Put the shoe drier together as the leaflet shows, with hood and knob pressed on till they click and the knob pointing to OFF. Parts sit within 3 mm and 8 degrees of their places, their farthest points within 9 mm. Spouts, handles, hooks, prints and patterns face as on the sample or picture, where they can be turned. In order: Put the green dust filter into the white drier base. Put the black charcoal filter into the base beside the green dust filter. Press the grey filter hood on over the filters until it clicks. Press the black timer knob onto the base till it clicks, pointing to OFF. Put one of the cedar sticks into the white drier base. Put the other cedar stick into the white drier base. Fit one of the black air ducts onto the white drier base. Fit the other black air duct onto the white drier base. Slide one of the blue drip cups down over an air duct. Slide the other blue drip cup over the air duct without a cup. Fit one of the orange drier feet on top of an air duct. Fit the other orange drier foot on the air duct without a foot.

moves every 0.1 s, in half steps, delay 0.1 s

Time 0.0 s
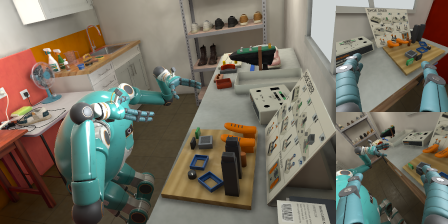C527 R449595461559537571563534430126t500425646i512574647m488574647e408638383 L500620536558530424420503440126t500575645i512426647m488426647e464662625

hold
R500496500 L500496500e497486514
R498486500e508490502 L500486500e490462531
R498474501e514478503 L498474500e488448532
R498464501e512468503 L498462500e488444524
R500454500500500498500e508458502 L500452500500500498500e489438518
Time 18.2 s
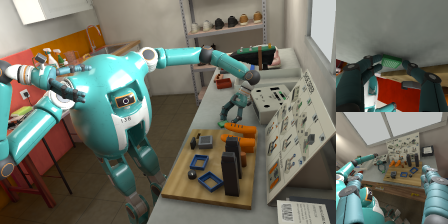C527 R419552432592537515502534406126t500425646i512574647m488574647e340598404 L542660514440579485538512408043t500531646i512470646m488471646e534590579

L499502504t500479493i500516496m500515496
L500492502t500484495i500515496m500510497
L500480502t500488497i500514497m500504499
L500468500t500496500i500511498m500496502
L500466500t500501501i500506499m500491503
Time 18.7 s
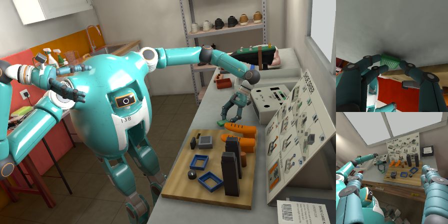C527 R419552432592537515502534406126t500425646i512574647m488574647e340598404 L541658515440579486538513409030t500524644i512469647m488485643e534589580

L500470500t500501501m500491503
L500478500
L500488500
hold
Lt500499499i500504500m500499500
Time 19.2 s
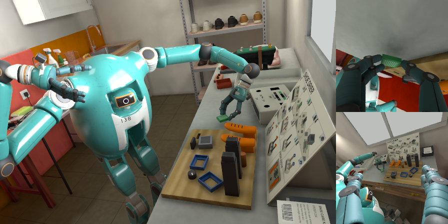C527 R419552432592537515502534406126t500425646i512574647m488574647e340598404 L541651515440579486538513409037t500528646i512471646m488476646e534586581

Li500503500
Lm500498500
Lt500498500i500505499m500499500
Lt500497500m500501500
hold
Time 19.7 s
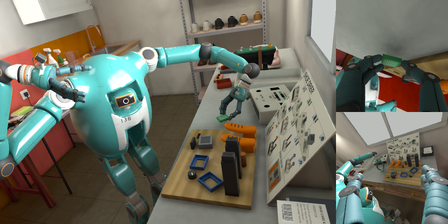C527 R419552432592537515502534406126t500425646i512574647m488574647e340598404 L542651515440579486538513409039t500529645i512471647m488475646e534586581

L500498500500500498500
L502482500499500496500
L508464502501502490500
L522452503501504482500
L533448506499504473500i500503499m500499500
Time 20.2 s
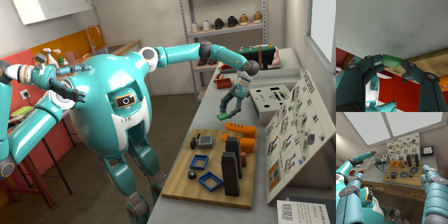C527 R419552432592537515502534406126t500425646i512574647m488574647e340598404 L542648515443581486538511408038t500529646i512471647m488476646e534583583

L544450507500504467500t500498499
L549458508501506463500
L555466510502508461500i500503500m500499500
L555470510501508463500t500497500i500505500m500501500
L555474510503506464500
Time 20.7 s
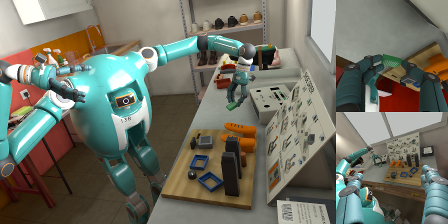C527 R419552432592537515502534406126t500425646i512574647m488574647e340598404 L555636517470595489535500406038t500529645i512471646m488475646e533573586

L557476510503506462500i500505499
L557480510501506463500t500497499i500504499
L558480508501506463500
L558480508502506461500
L555480510502506461500t500498500m500499500
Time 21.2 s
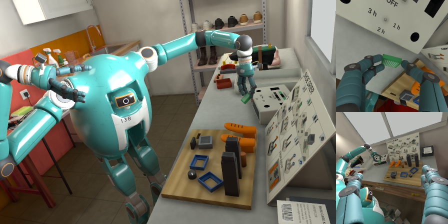C527 R419552432592537515502534406126t500425646i512574647m488574647e340598404 L570631519499600491528492404038t500529646i512471647m488476646e532568589

L557480512501506463500i500503499
L557480510503506464500
L557482510503506464500t500498499m500499500
L557482510502506461500m500499500
L557486510502506461500
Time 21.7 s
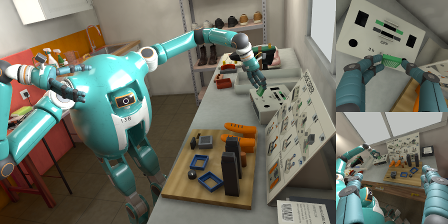C527 R419552432592537515502534406126t500425646i512574647m488574647e340598404 L588624522536593492517485403038t500529646i512471647m488475646e531566592

L557490510501506463500t500497499i500505499m500501500
L557498510501506463500
L555508510501506463500e496502509
L549528508502506468500t500496500
L539544508502504474500i500506499m500501500
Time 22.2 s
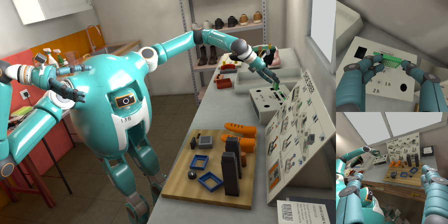C527 R419552432592537515502534406126t500425646i512574647m488574647e340598404 L604623525565576490505482402038t500529645i512471647m488476646e529566595

L522548503501502486500t500497500i500505499
L510536502500500494500i500504499
L502520500
hold
Lt500498499m500499500
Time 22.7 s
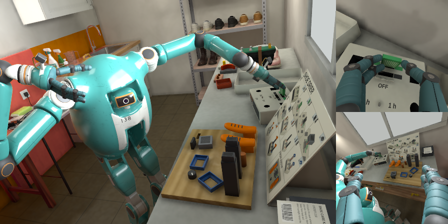C527 R419552432592537515502534406126t500425646i512574647m488574647e340598404 L610632526573567489501483401037t500528646i512471647m488476646e530571594

Li500503499
Lm500498500
Lm500499500
Lt500497500i500505500m500501500
Lm500501500
hold
L500504502500502494500t500497499
L499508504501502490500
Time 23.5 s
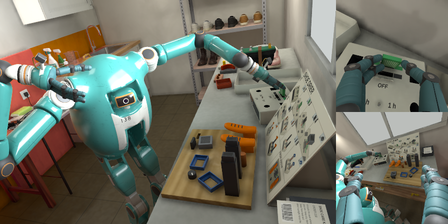C527 R419552432592537515502534406126t500425646i512574647m488574647e340598404 L609632526574567489501483401038t500528646i512471647m488476646e530571594

L499512506500500492500
L500512502499500496500i500504499
L500514500t500498500i500503499m500499500
L500516500t500499500
L500516500501500502500
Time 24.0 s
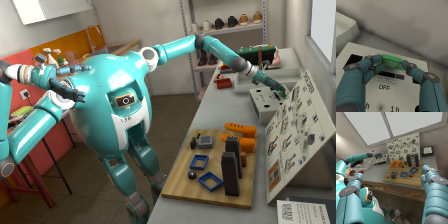C527 R419552432592537515502534406126t500425646i512574647m488574647e340598404 L609635526577563488499483402038t500529646i512471647m488476646e530573595

L500512500500500506500
L502506500501500513500t500497499i500504499
L502504500503502519500
L502504500506502526500i500505499m500501500
L502504499504502532500
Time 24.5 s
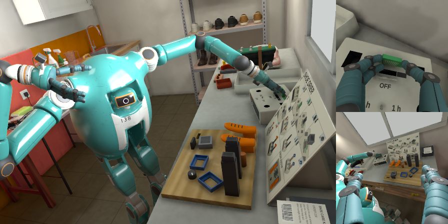C527 R419552432592537515502534406126t500425646i512574647m488574647e340598404 L609638527571570489500484401038t500529646i512471647m488475646e531573593

L502506499504502534500
L502506499506502533500
L500504498505500530500
L500504498504500526500
L500502500501502519500
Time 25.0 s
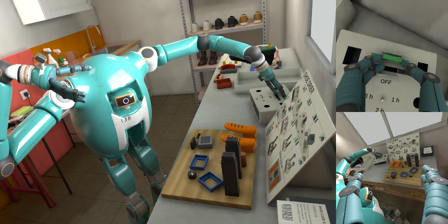C527 R419552432592537515502534406126t500425646i512574647m488574647e340598404 L610640527546589492504490401038t500529645i512471647m488476646e533574586

L500502500501502513500
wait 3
Lt500498500i500502500
Lt500500499i500501500
Lt500502500i500499500m500498500
Lt500503500i500497500m500497500
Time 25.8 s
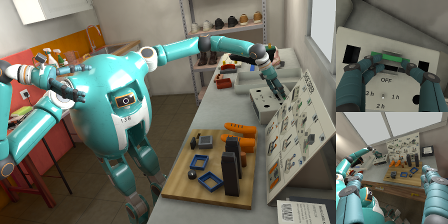C527 R419552432592537515502534406126t500425646i512574647m488574647e340598404 L609640527539592493504491401038t500528645i512471647m488476646e535575583

Lt500504500i500497500m500496500
Lt500502500m500496500
Li500499500m500496500
Lm500496500
L500492500m500496500
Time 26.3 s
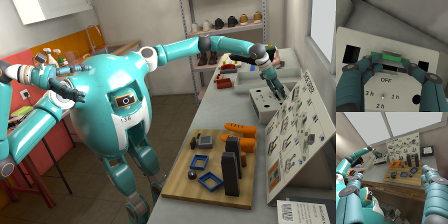C527 R419552432592537515502534406126t500425646i512574647m488574647e340598404 L609640526539592493504491401045t500532645i512468647m488472646e535575583

L496476501
L481466495500502498500t500505500i500496499m500493500
L455470482503506497500m500495500
L431482470503508497500i500497500
L415492462503510495500
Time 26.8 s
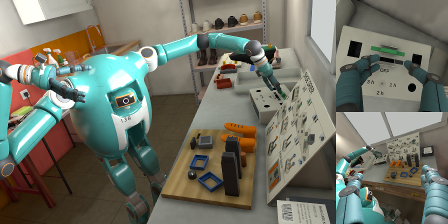C527 R419552432592537515502534406126t500425646i512574647m488574647e340598404 L603634524541591493501492400054t500536645i512465646m488465646e534571586

L407500458504512493500
L406502456504514493500
L406502456504514493500e500492498
L406500456503514495500e502494490
L406500456503514495500
